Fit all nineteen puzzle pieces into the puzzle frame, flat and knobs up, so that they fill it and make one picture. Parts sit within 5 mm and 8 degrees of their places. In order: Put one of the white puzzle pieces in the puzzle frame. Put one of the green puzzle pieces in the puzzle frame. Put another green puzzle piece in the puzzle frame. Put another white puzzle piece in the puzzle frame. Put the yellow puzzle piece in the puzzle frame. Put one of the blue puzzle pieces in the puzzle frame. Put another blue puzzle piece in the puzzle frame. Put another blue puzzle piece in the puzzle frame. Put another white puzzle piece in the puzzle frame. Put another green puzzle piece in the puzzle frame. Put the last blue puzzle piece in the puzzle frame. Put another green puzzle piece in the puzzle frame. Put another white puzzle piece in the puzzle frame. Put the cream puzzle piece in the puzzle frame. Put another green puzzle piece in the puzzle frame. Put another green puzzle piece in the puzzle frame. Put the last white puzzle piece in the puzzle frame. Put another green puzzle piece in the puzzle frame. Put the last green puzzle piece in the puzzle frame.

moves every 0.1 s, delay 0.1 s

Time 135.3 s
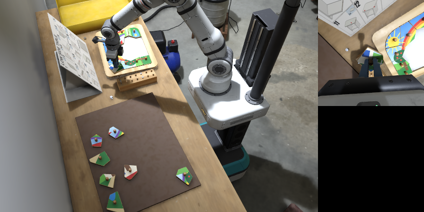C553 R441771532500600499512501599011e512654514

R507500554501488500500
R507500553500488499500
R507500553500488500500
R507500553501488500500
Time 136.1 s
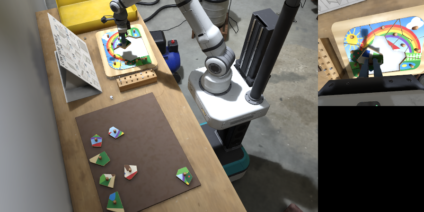C553 R448771579501600499475501597011e512661536

R507503552500489500500
R506508550501489500500
R505515541501488500500
R504521529501488500500
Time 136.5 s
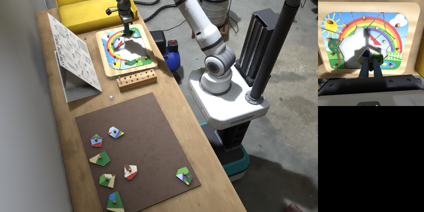C553 R451773598501600499460501592011e512666545

R502523517501489500500
R501519508500492500500
R500512503500495500500
R500505500
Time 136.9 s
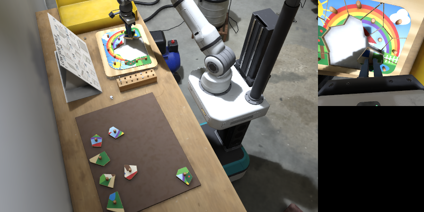C553 R452783605501600499447501585011e509673552

hold
hold
hold
R501506500
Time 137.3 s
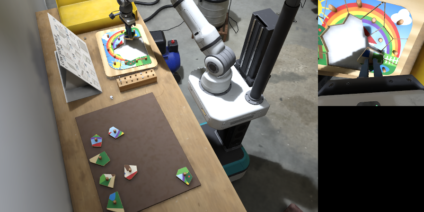C553 R452783605501600500446501584011e509673552

R501512499501500501500
R501515499
R500514500
R500513501
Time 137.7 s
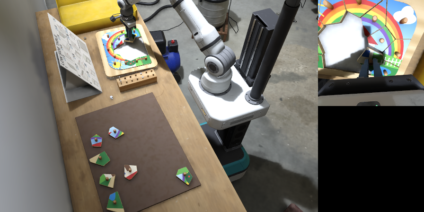C553 R452789604501600501446500584011e507675553

R500511501
R499508501
R498506502500499500500
R499504501
